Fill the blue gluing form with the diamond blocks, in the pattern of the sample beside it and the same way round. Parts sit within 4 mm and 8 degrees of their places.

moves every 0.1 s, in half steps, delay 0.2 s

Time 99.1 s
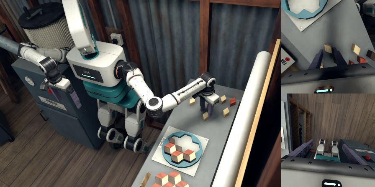C545 R368723469500600500413500549128e318669523 L550783475500600500442500581046e482722444

L500526500
L500516500
hold
hold
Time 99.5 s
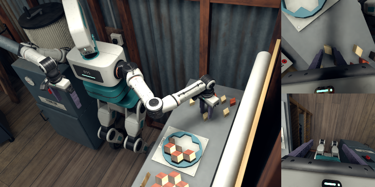C545 R368723469500600500413500548128e318669523 L550788475500600500442500581046e482723444

L500500500500498498475
hold
L500502500500500500500
hold
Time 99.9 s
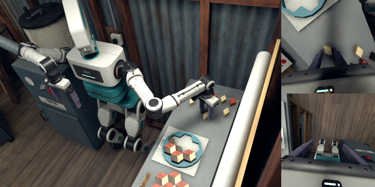C545 R368723469500600500413500548128e318669523 L550789475500600500441501581046e481723444

hold
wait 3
L500486500
L500468498
L490450487
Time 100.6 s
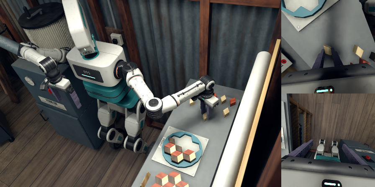C545 R368723469500600500413500549128e318669523 L550789475500600500441500581030e481723444

L478442470500502500500
L461456444500504500500
L446474422
L439488411500504502500
